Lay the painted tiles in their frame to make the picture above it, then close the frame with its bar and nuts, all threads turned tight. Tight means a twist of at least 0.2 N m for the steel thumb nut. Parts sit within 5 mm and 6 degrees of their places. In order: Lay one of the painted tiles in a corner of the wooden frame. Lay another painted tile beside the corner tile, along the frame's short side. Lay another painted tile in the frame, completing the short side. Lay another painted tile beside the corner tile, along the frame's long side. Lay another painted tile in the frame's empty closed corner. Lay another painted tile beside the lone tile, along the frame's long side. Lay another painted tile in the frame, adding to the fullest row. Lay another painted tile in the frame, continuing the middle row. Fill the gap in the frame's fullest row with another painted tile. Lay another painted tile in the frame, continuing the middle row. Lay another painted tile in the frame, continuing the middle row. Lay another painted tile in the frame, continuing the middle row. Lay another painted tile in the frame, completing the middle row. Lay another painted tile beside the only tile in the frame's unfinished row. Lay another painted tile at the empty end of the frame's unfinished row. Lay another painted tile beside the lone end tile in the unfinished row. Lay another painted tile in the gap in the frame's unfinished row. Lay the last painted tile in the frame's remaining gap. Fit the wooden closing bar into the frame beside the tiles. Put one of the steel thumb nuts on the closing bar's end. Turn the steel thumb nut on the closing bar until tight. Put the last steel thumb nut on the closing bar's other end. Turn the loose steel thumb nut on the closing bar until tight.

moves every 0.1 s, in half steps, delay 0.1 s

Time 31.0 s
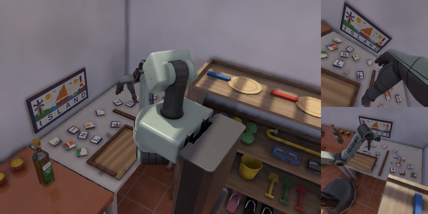C536 R470715567500600500419500558115t519487648i527625649m505626650r484626645e503718492

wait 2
Ri501500500m501500500r500488501
Ri502500500m502500500r500451492
Ri503500500m502500500r502430465
Rm502500500r503440438
Rr504472445
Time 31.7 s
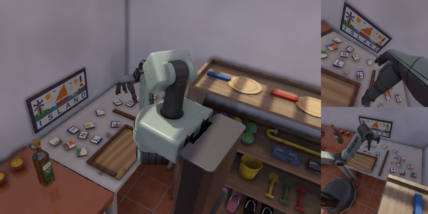C536 R470715567500600500419500558115t519487648i529625649m507626650r483576636e503718492

hold
Rr500500491
Rr500500497
R500496500
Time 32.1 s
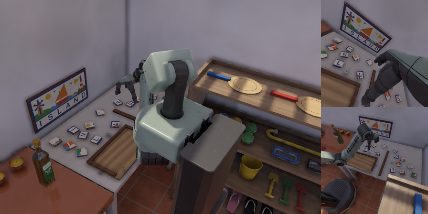C536 R470715567500600500419500558115t519487647i530625649m508626650r487548581e503718492

R500488500e500488500
R500476500e500476500
R500466500e500466500
R500458497e499460502
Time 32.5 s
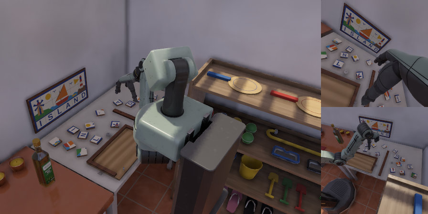C536 R470712567500600500419500558115t519487647i530625649m508626650r487548580e503715492

R498450499e500456503
R500454500e500458503
R500462500e500462500
R500464500e500462500
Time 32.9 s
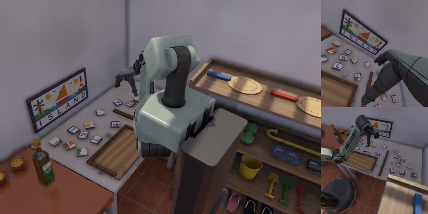C536 R470702567500600500419500558115t519487647i530625649m508626650r487548580e503706493

R500464500e500462500
R501460498e500462500
R501462498e500462500
R500460500e500462500
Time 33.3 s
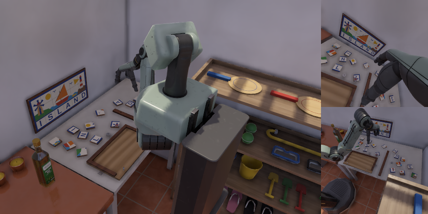C536 R470694567500600500419500558115t519487647i530625649m508626650r487548580e503697493

R500464500e500462500
R500462500e500462500
R498464499e500464497
R498462499e498460499
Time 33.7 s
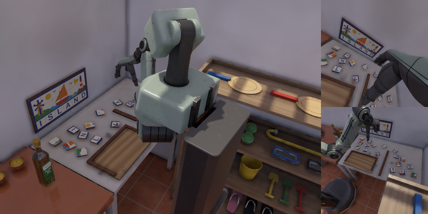C536 R470685567500600500419500558115t519487647i530625649m508626650r487548580e503689493

R500460500e500460500
R500460500e500460500
R500460500e500460500
R500462500e500460500
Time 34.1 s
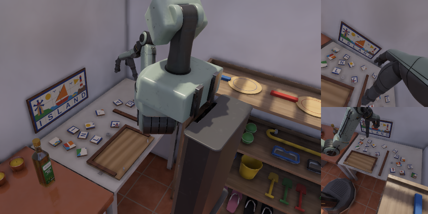C536 R470677567500600500419500558115t519487647i530625649m508626650r487548580e503680493

R500468500e500466497
R500478500e501474496
R500490500e501486496
hold
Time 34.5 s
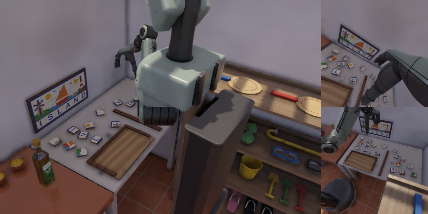C536 R470670567500600500419500558115t519487647i530625649m508626650r487548580e503672492

hold
hold
hold
B499500498
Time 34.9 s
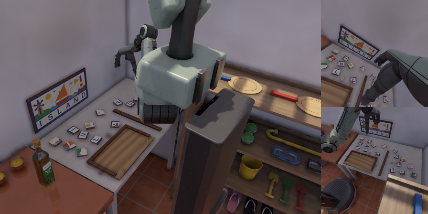C536 R470670567500600500419500558115t519487647i530625649m508626650r487548580e503672492

B496500492
R501498498 B490500482
B484500471
B478501462
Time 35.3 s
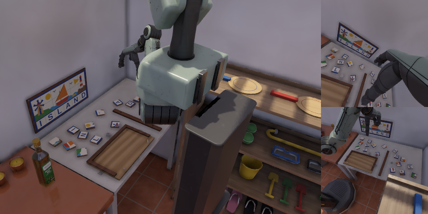C536 R478670567501600500421501561115t519487647i530625649m508626650r487548580e507672491

R508496496 B474501454
B471501448
R501498498 B468502443
B466502439
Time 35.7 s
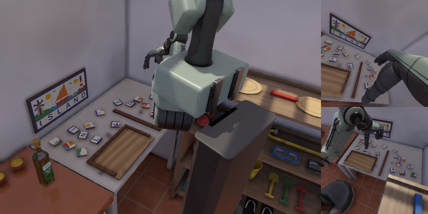C536 R514669565500600500431500572115t519487647i530625649m508626650r487548580e529672486

R503498500 B465502439
B465502439
B467502441
B469502445
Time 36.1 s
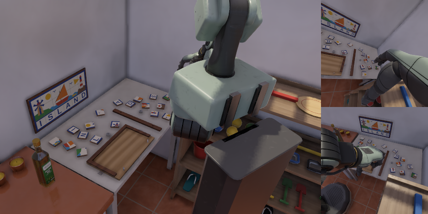C536 R558669554500600500446500584115t519487647i530625649m508626650r487548580e558672474

B472502451
R494500501 B476501459
B481501468
B487501477
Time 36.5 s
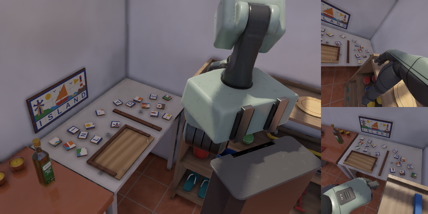C536 R589669540500600500459500591115t519487647i530625649m508626650r487548580e579672460

B493501486
R493502505
B499501498
B499501497
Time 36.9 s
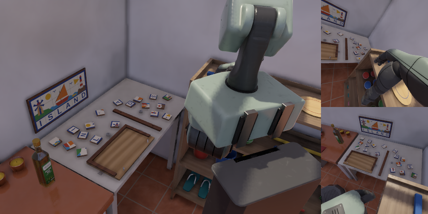C536 R595669537500600500462500592115t519487647i530625649m508626650r487548580e584672456

B498501495
B497501494
B496501493
B495501492
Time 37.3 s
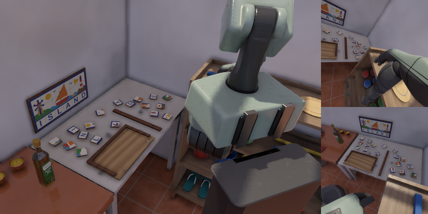C536 R599669535500600500463500593115t519487647i530625649m508626650r487548580e586672455

B494501491
B494501490
B494501489
B493501487
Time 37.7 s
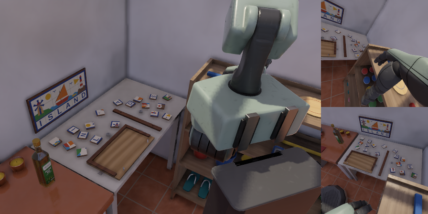C536 R605669531500600500466500594115t519487647i530625649m508626650r487548580e589672451

B492501487
B491501487
B491501486
B491501485
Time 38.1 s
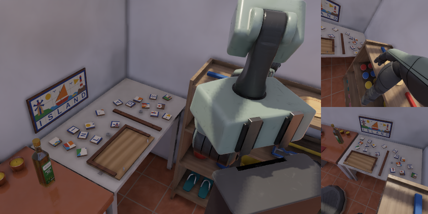C536 R614669525500600500471500596115t519487647i530625649m508626650r487548580e595672446

B491501484
B491501484
B491501484
B490501483
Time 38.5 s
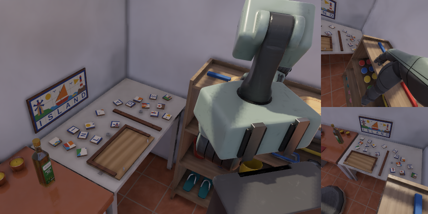C536 R624669518500600500476500597115t519487647i530625649m508626650r487548580e600672441

B490501483
B490501484
B491501485
B491501485
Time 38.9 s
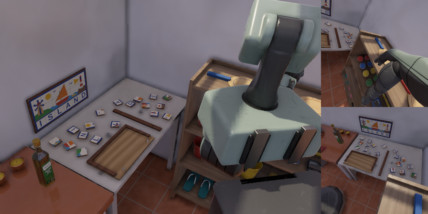C536 R634669510500600500481500598115t519487647i530625649m508626650r487548580e606672434

B492501485
B492501485
B492501486
B493501487
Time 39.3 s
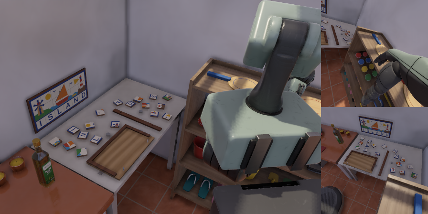C536 R642669503500600500486500599115t519487647i530625649m508626650r487548580e611672428

B493501488
B494501488
B495501491
B496501491
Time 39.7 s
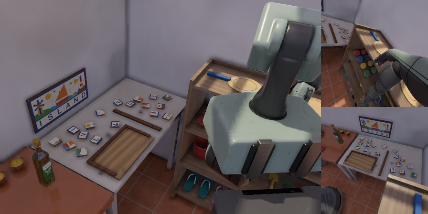C536 R648669497500600500489500599115t519487647i530625649m508626650r487548580e614672422

B496501492
B496501493
B497501495
B499501497
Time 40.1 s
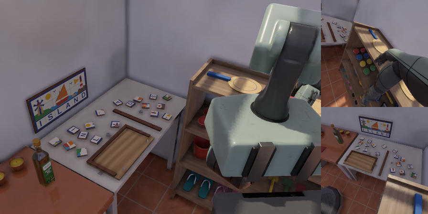C536 R651669493500600500491500600115t519487647i530625649m508626650r487548580e616672419

hold
hold
hold
hold
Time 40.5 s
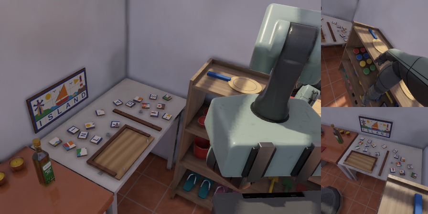C536 R651669493500600500491500600115t519487647i530625649m508626650r487548580e616672419

hold
hold
hold
B500500500
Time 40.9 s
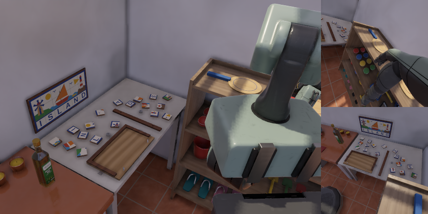C536 R652669493500600500492500600115t519487647i530625649m508626650r487548580e617672419

hold
hold
hold
hold
hold
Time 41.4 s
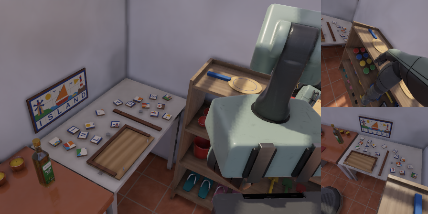C536 R652669493500600500491500600115t519487647i530625649m508626650r487548580e617672419

hold
hold
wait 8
B500500495
B500500485
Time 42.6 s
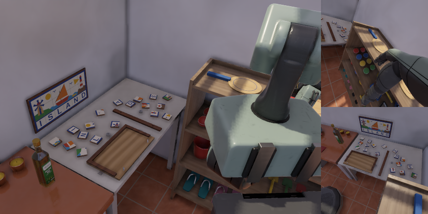C536 R652669493500600500492500600115t519487647i530625649m508626650r487548580e617672419

B500500477
B500500481
hold
hold
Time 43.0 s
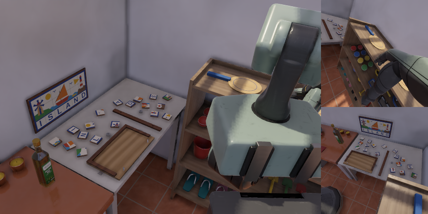C536 R660669487500600500497500600115t519487647i530625649m508626650r487548580e621672416

hold
R494502501t500503501i500495501m500497500 B500500500
R491506498t500506501i500491501m500494500
R477518494t500509501i500489500m500491500
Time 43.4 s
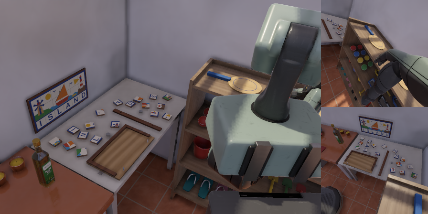C536 R659669488500600500497500600115t519487648i530624650m508625650r487548580e621672416

R455532492500502500500t500510500i500490500m500490500
R431546493t500510500i500490500m500489500
R415556490500502500500t500510500i500490500m500489500
R406562488500502500500t500511500i500489500m500489500
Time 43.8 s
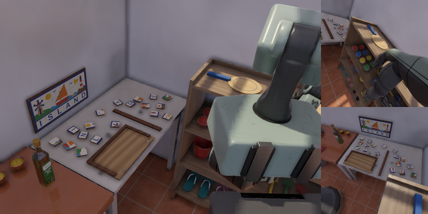C536 R650676486500600500498500600093t520500649i530610650m508613650r487548580e614680413

R405566487499502502500t500510500i500496500m500490500
R405568487499504502500t500504500i500496500m500495500
R402568487t500504500m500497500
R402566487500502500500t500507500i500495500m500496500r500500499
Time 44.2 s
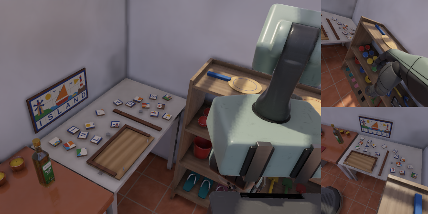C536 R629691483500600500500500600071t520511649i530601650m508601650r487548580e597695406

R402566487500502500500t499500500i501500500m500499500r499500500
R403566485499502502500t500502500i500499500m500498500
R403568485499502502500t500498500i500502500m500501500r500500501
R405568487500502500500
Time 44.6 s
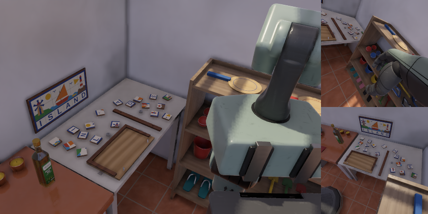C536 R607705480501600500502500600066t519514649i531598650m508599650r486548579e580706395

R402568487500504500500
R402566487
R403566485499502502500
R405566487500502503500
